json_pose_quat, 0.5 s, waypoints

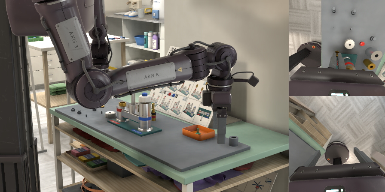R 477 -37 178, 0 0 -100, 0 -100 0, 110. L 76 579 99, 0 1 -100, 77 63 1, 5. Base. Camera 335 -1282 608, -5 97 -25, 100 4 -2
{"right": {"position": [0.477, -0.037, 0.178], "rotation": [0.001, 1.000, 0.000, -0.001], "gripper": 0.110}, "left": {"position": [0.076, 0.579, 0.099], "rotation": [0.001, -0.428, -0.904, -0.004], "gripper": 0.005}, "base": [0.000, 0.000, 0.000]}

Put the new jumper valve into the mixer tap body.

{"right": {"position": [0.477, -0.036, 0.178]}, "left": {"position": [0.151, 0.566, 0.135], "rotation": [0.001, -0.428, -0.904, -0.003], "gripper": 0.000}}
